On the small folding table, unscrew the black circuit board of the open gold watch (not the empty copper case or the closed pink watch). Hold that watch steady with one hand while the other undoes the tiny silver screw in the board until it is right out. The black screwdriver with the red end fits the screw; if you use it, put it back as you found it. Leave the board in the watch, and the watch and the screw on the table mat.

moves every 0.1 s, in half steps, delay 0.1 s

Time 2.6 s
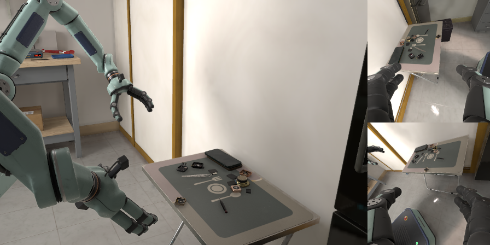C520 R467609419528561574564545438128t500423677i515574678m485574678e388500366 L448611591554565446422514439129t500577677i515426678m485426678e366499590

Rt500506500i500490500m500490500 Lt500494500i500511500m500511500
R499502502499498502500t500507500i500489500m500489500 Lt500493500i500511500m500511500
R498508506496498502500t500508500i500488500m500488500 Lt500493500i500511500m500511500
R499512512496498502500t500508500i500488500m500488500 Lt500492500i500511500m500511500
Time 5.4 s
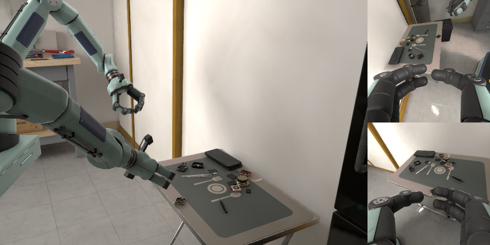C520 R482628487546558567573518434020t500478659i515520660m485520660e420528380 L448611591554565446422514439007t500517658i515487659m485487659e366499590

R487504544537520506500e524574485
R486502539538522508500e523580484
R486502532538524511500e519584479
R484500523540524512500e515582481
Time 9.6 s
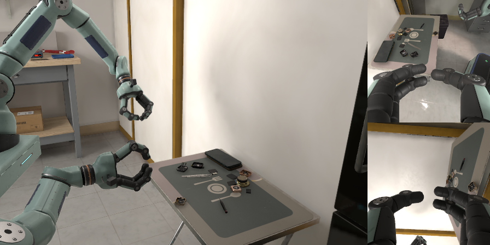C520 R473618485589500546500600500020t500478659i515520660m485520660e419604366 L455617585540572444420498440008t500516658i515486660m485486660e375503589

L532520478502498518500e536514490
L533520476504498519500e537514488
L534520475505498518500e538514487
L537520474506498516500e540514483
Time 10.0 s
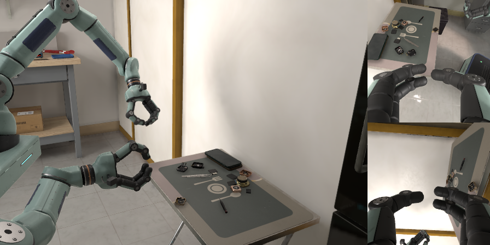C520 R473618485589500546500600500020t500478659i515520660m485520660e419604366 L462622580531578445422488439008t500516658i515486660m485486660e382506587

L539522473508496517500e542516480
L543522471508494517500e542516477
L544518470510494517500e543516476
L546518468512494515500e543514471
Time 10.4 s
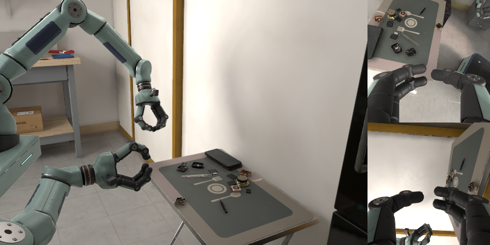C520 R473618485589500546500600500020t500478659i515520660m485520660e419604366 L470627574522584450426481436008t500516658i515486660m485486660e391510584

L549518466513494513500e544514467
L551518464513492513500e545516465
L553514461514490512500e542516463
L554512459516490508500e539514459
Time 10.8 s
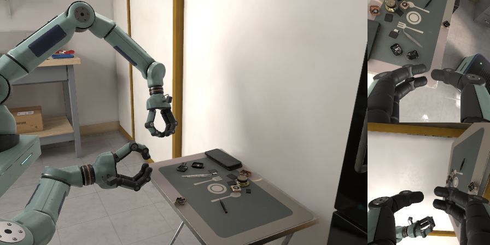C520 R473618485589500546500600500020t500478659i515520660m485520660e419604366 L480631567515590459431479430008t500516658i515486660m485486660e401514577

L556512456517490507500e540514455
L557510454516488506500e541514453
L558508452517488504500e538514451
L558504452516488501500e536514450
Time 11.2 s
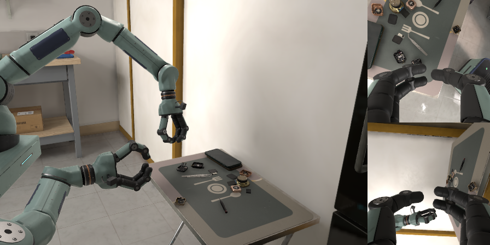C520 R473618485589500546500600500020t500478659i515520660m485520660e419604366 L493633558513595470438484423008t500516658i515486660m485486660e410517568

L559502448516488498500e533514447
L558500445516486498500e531514446
L557498440515486496500e528512444
L556496439513488494500e526512443
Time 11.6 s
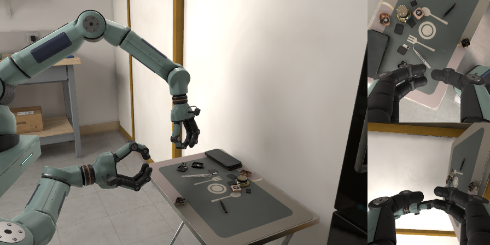C520 R473618485589500546500600500020t500478659i515520660m485520660e419604366 L505634547515597482446493416008t500516658i515486660m485486660e417521557

L554494437513488492500e523512443
L554490437511488491500e521512444
L551488435511488491500e518512445
L548488436509488489500e515510445
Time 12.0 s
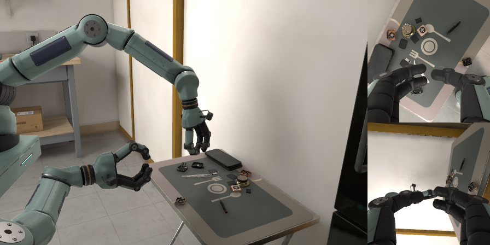C520 R473618485589500546500600500020t500478659i515520660m485520660e419604366 L517632535521597492453503412008t500516658i515486660m485486660e423524545

L545488434508488488500e512510446
L541488436506490487500e510510449
L540486437506490487500e506508451
L536484440506490487500e507508454
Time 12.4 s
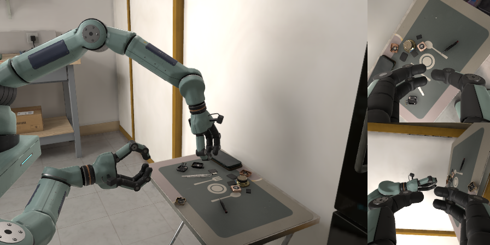C520 R473618485589500546500600500020t500478659i515520660m485520660e419604366 L525630523528596499460511409008t500516658i515486660m485486660e426526534

L531484439504492486500e505506453
L529486442503494488500e502508458
L526486447502494489500e501508462
L522486450501494488500e501504467
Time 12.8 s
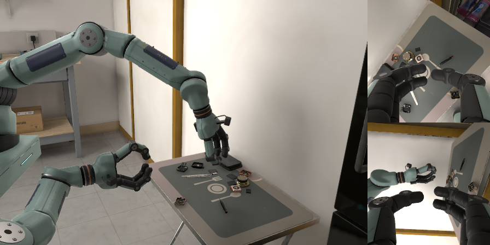C520 R473618485589500546500600500020t500478659i515520660m485520660e419604366 L533626509537593505468517407008t500516658i515486660m485486660e427528524

L520486453501494488500e500504468
L515488460501496491500
L513490466500496493500
L510490471500496493500
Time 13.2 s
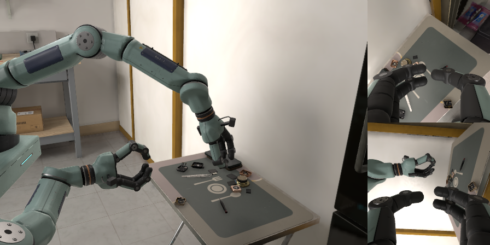C520 R473618485589500546500600500020t500478659i515520660m485520660e419604366 L537624499543590507473520406008t500516658i515486660m485486660e427530517

L508492474499498494500
L507496483
L505498489499500497500
L502498494
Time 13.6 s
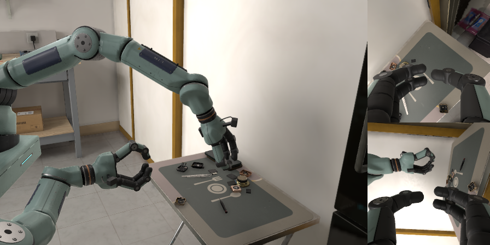C520 R473618485589500546500600500020t500478659i515520660m485520660e419604366 L539622495546589507475520405008t500516658i515486660m485486660e427530513

hold
hold
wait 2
R500508500e500506500 L500508500e501510506
R500522500e500520500 L500522500e501526506
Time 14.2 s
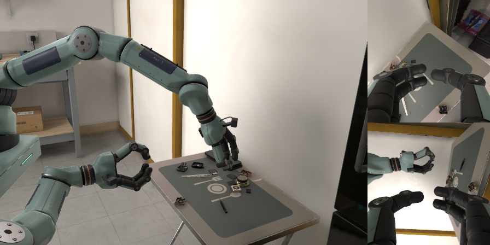C520 R473618485589500546500600500020t500478659i515520660m485520660e419604366 L539622494546588507475521405008t500516658i515486660m485486660e427530513

R500540500e500538500 L500540500e501540503
R500550500e498548499 L500550500e501548498
R500556500e497552501 L500556500e503550499
R500550500e497548501 L500550500e503546499
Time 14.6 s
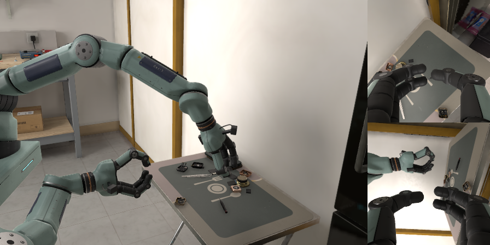C520 R473626485589500546500600500020t500478659i515520660m485520660e419611366 L539630494546588507475521405008t500516658i515486660m485486660e427538513

R500540500e500540500 L500540500e500542500
R500536500e501538498 L500536500e500540500
R500532500e503536499 L500530500e497538501
Re503522499 L500516500e497524501
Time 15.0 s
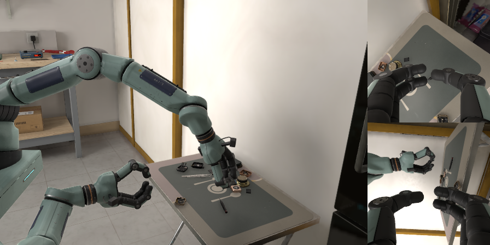C520 R473635485589500546500600500020t500478659i515520660m485520660e419620366 L539639494546588507475521405008t500516658i515486660m485486660e427547513

Le500508500
hold
hold
R500504500
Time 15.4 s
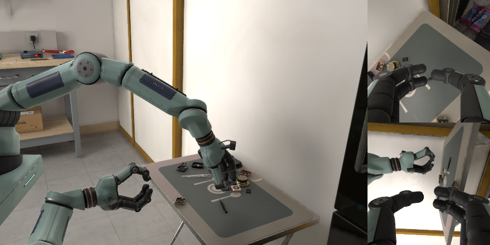C520 R473637485589500546500600500020t500478659i515520660m485520660e419623366 L540641494547588507475521405008t500516658i515486660m485486660e427550514

L500502500
L512524501
L523554501
L525568502
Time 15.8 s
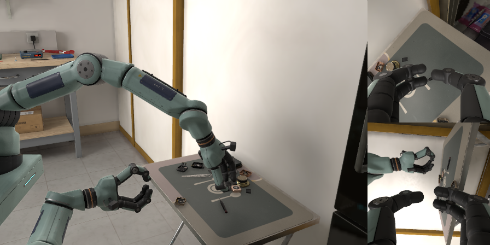C520 R473637485589500546500600500020t500478659i515520660m485520660e419623366 L540642494547588507475521405008t500516658i515486660m485486660e428552513

L519560503
L512548501
L504542501
L500526500
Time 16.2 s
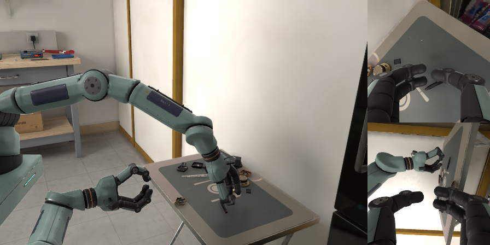C520 R473637485589500546500600500020t500478659i515520660m485520660e419623366 L544656495546588507475520405008t500516658i515486660m485486660e432564512

hold
L500500500500498500500
hold
hold
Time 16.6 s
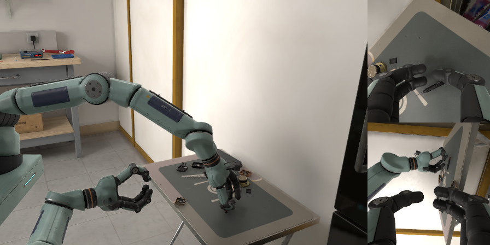C520 R473637485589500546500600500020t500478659i515520660m485520660e419623366 L545659495546588507475521405008t500516658i515486660m485486660e432566512

L500500500
L500504500
L500508500500502500500
L502512501
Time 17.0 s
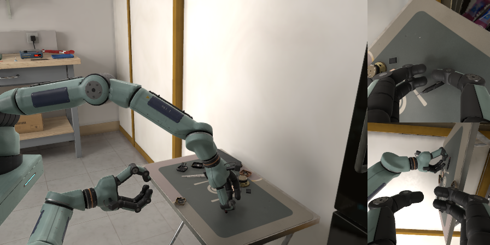C520 R473637485589500546500600500020t500478659i515520660m485520660e419623366 L545659495546588507476521405008t500516658i515486660m485486660e432566511

L502512501
L500512500
L498510499
L500512500
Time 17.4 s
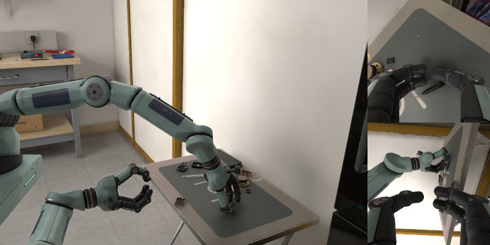C520 R473637485589500546500600500020t500478659i515520660m485520660e419623366 L545662495546588507475521405008t500516658i515486660m485486660e433567512

L500512500
L500512500
L498498499
L498498499m500499501
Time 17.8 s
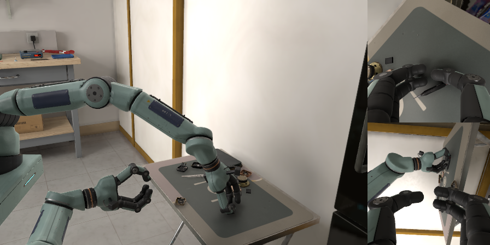C520 R473637485589500546500600500020t500478659i515520660m485520660e419623366 L545663495547588507475521405008t500516658i515486660m485486659e433569511

hold
hold
hold
hold
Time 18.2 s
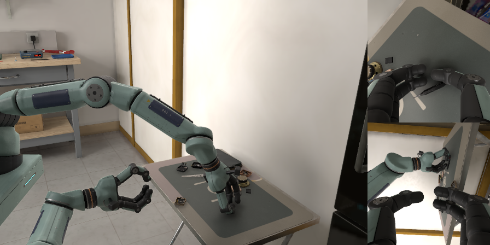C520 R473637485589500546500600500020t500478659i515520660m485520660e419623366 L545663495546588507475521405008t500516659i515486660m485486660e433568511

hold
L498498499
L491498499
L484498499
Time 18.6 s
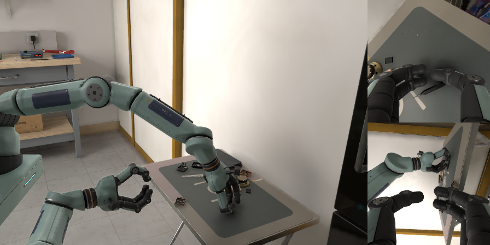C520 R473637485589500546500600500020t500478659i515520660m485520660e419623366 L544663495546588507475521405008t500516659i515486660m485485660e433568511

L478500500
L477500502
L467500502500498500500
L461498500
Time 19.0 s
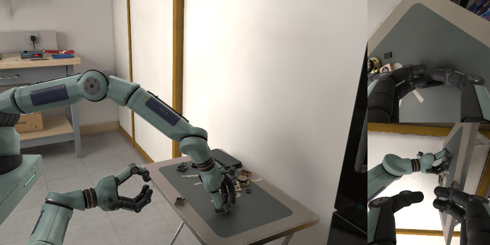C520 R473638485589500546500600500020t500478659i515520660m485520660e419623366 L540663495546588507475521405008t500516659i515486660m485485660e431562511

L457498500
L456500502
L454502500
L457500500
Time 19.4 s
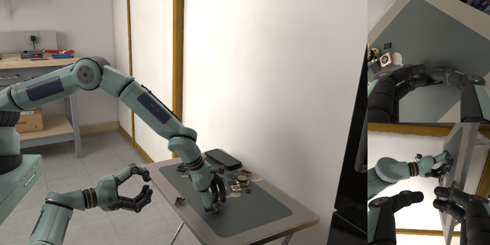C520 R473637485589500546500600500020t500478659i515520660m485520660e419623366 L531662495547588507476521405008t500516659i515486660m485485660e428553510

L476484500
L496462502
L506446502m500501500
L504446501
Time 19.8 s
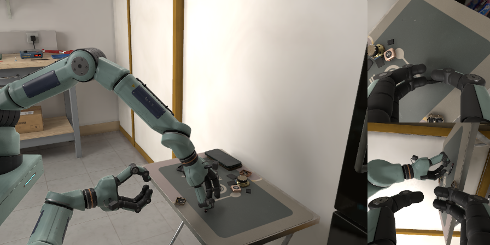C520 R473638485589500546500600500020t500478659i515520660m485520660e419623366 L527657495547588507476521405008t500516659i515486660m485485660e424546510

L501464498
hold
hold
hold
L500502500504516505500t500501500i500498500m500498500
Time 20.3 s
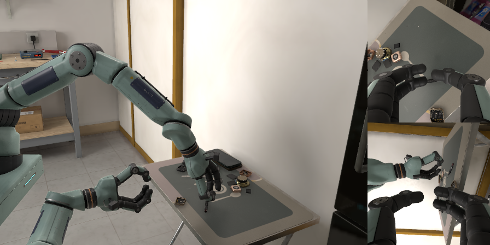C520 R473638485589500546500600500020t500478659i515520660m485520660e419623366 L527651495546588507476521405008t500516659i515486660m485486660e423542511

L496506499506530509500t500505500i500495500m500495500
L496508499507536512500t500506500i500494500m500494500
L494508498508536513500
L494508498508536513500t500502500
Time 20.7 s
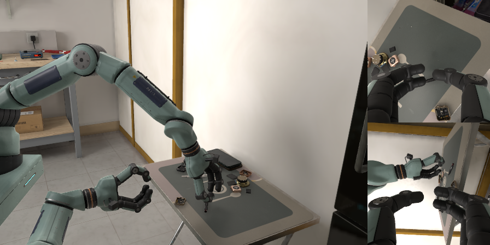C520 R473637485589500546500600500020t500478659i515520660m485520660e419623366 L527652494543590503459522412016t500520659i515482660m485482660e424544516

L494508498507536512500
L495508497507536512500
L495508497506536513500
L495508497506536513500
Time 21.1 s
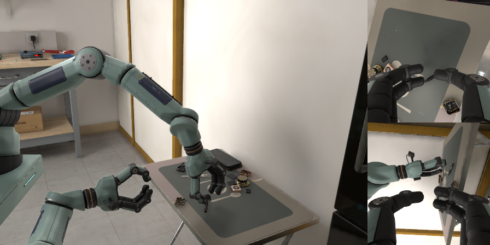C520 R473637485589500546500600500020t500478659i515520660m485520660e419623366 L525654494536593499438523425020t500522659i515480660m485480660e427548522

L496508499508536513500
L495508497508536513500
L495508497507536512500
L494510498507536512500
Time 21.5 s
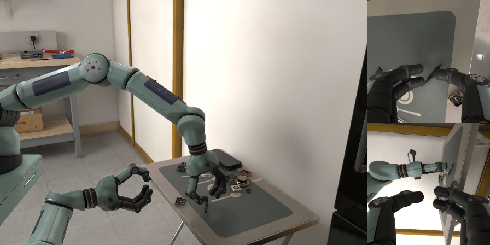C520 R473637485589500546500600500020t500478659i515520660m485520660e419623366 L524655493524597496417519448020t500522659i515480660m485480660e430554525

L495508497508536513500
L495508497508536513500
L495508497508536513500
L495508497507536512500
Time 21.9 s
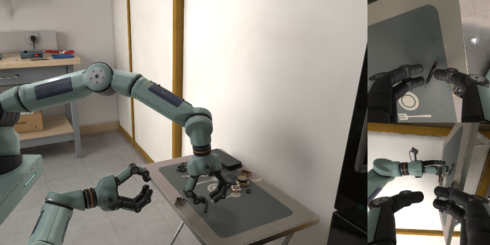C520 R473637485589500546500600500020t500478659i515520660m485520660e419623366 L522657492514599496405512473020t500522659i515480660m485480660e432562523

L495508497507536512500
L495508497508536513500
L495508497508534513500
L496506495504522508500
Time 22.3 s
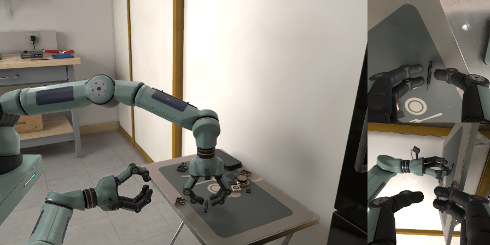C520 R473637485589500546500600500020t500478659i515520660m485520660e419623366 L521659492504600498400504500020t500522659i515480660m485480660e435572517

hold
hold
hold
hold
L501504503501504498500
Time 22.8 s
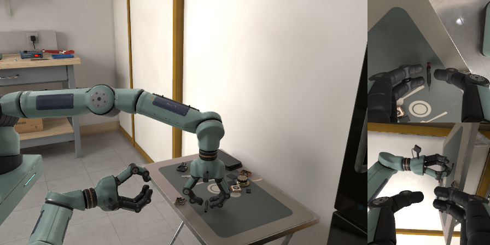C520 R473638485589500546500600500020t500478659i515520660m485520660e419623366 L521660491501600500400501509020t500522659i515480660m485480660e435577514

L502510501501506498500
L502512501500506500500
L502512501498506499500
L502510501
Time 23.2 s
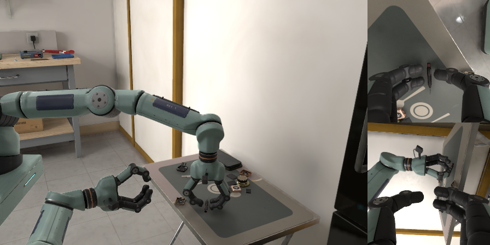C520 R473638485589500546500600500020t500478659i515520660m485520660e419623366 L521662492501600500401501513020t500522659i515480660m485480660e435578514

L500510500500502500500
L500512500
L502512501
L500512500
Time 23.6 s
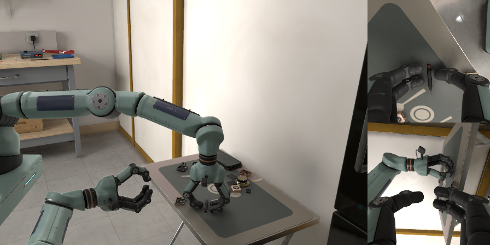C520 R473638485589500546500600500020t500478659i515520660m485520660e419623366 L521664492501600500401501515020t500522659i515480660m485480660e435579514

L498512499
L500500500
hold
hold
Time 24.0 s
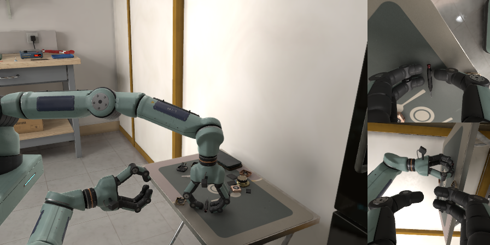C520 R473638485589500546500600500020t500478659i515520660m485520660e419623366 L521665492501600500401501515020t500522658i515479660m485480660e436579514

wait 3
Lt500497501i500502500m500502500
L500502500t500494500i500505500m500505500
Li500505500
Lt500496500i500505500m500505500
Lt500497500i500505500m500505500
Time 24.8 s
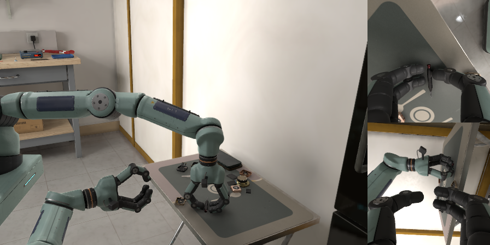C520 R473637485589500546500600500020t500478659i515520660m485520660e419623366 L521665492501600500401501515012t500517658i515483660m485483660e435580514

Li500505500m500505500
Lt500497500i500505500m500505500
Lt500497500i500505500m500505500
Lt500500499i500501499m500501499
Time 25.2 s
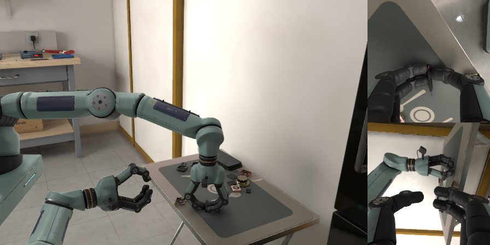C520 R473637485589500546500600500020t500478659i515520660m485520660e419623366 L521665492502600500401502515004t500515658i515488660m485488660e436580514

Lt500499498i500501498m500502498
Lt500498498
Lt500496499i500503499m500503499
hold
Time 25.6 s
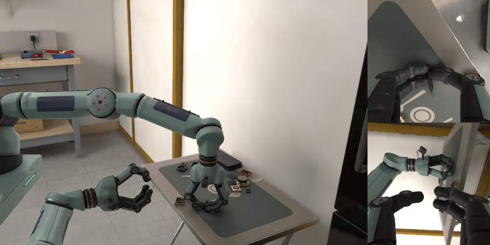C520 R473638485589500546500600500020t500478659i515520660m485520660e419623366 L521665492502600500401502515003t500515658i515489659m485489660e436580514

Lt500497499
hold
hold
L498494499
L498486499
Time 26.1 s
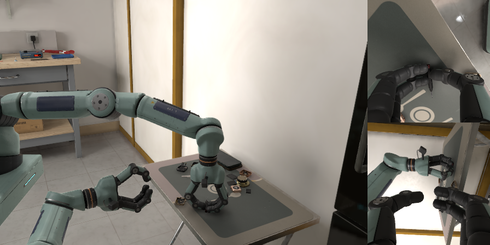C520 R473637485589500546500600500020t500478659i515520660m485520660e419623366 L521665492502600500401502515002t500514658i515489660m485489660e436580514

L500478500
L500474500501500498500
L498466503502494494500
L496460507502486489500t500496498i500503499m500504498
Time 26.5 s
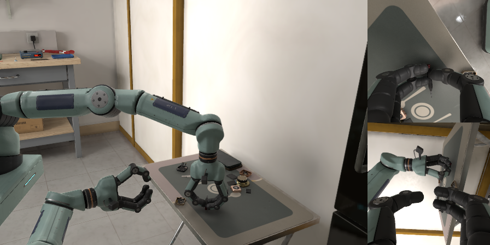C520 R473638485589500546500600500020t500478659i515520660m485520660e419623366 L521661492502600500401502515001t500514658i515490660m485490660e435576515

L492462509501480484500t500495498
L490468508502476482500i500504499
L489470509502472479500t500494497i500505498m500505498
L489472509503470478500m500506497
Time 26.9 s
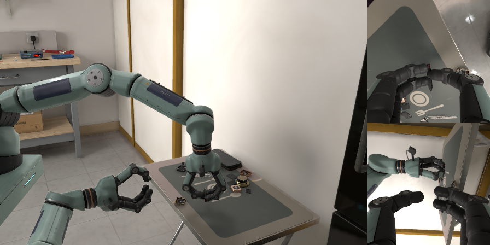C520 R473637485589500546500600500020t500478659i515520660m485520660e419623366 L520654493512599503401512502001t500513658i515490660m485490660e431559520

L486470510503470478500t500493496i500506497
R502500501 L487470508503470478500
R532504517 L489470509503470478500
R571510538 L489472509503470478500t500492495i500507496m500508496
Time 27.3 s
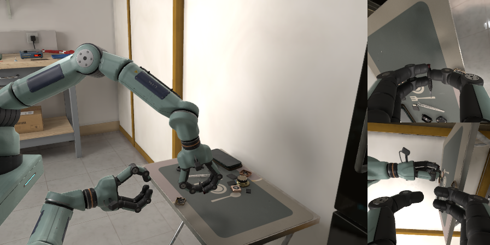C520 R473638485589500546500600500020t500478659i515520660m485520660e419623366 L518648496527596509406528481001t500513658i515490660m485490660e425543520

R595512549e535478555 L491472511504470479500
R598510551e536474558 L491472511504470479500t500491495i500508496
R591508547e533472556 L494478506503478485500
R582506543e526480554 L496492502t500490494i500508495m500509495
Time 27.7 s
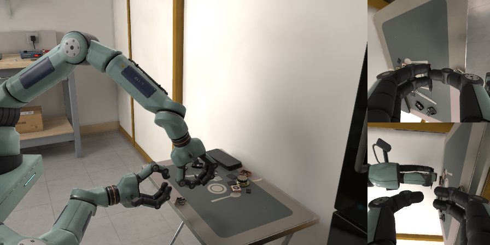C520 R491640494589499546501600500020t500478659i515520660m485520660e425619376 L516641498539590518418543462001t500513658i515490660m485490660e418534514

R570504535
R554502527 Lt500489493i500509495
R540500520
R528498516
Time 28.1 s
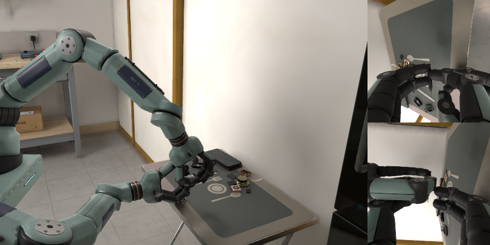C520 R506641502589499546500600500020t500478659i515520660m485520660e430616386 L516640498541589521421546459000t500513659i515491660m485490660e417532512

R523500513
R519500511
R514500507
hold
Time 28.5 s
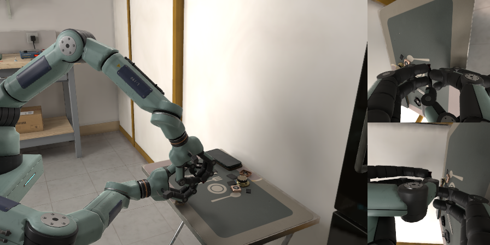C520 R511641505589500546500600500020t500478659i515520660m485520660e431616390 L516640498541589521421546459000t500513658i515491660m485490660e417532512

R500500500
hold
Rt500501500i500499500m500499500
Rt500505500i500496500m500496500
Ri500495500m500495500
Rt500505500i500495500m500495500
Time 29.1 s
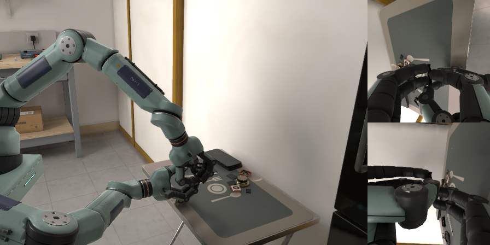C520 R512641505589500546500600500017t500479659i515519660m485519660e431615390 L516640498541589521421546459000t500513658i515491660m485490660e417532512

Rt500504500i500495500m500495500
Ri500495500m500495500
Rt500504500i500495500m500495500
Rt500504500i500499500m500495500
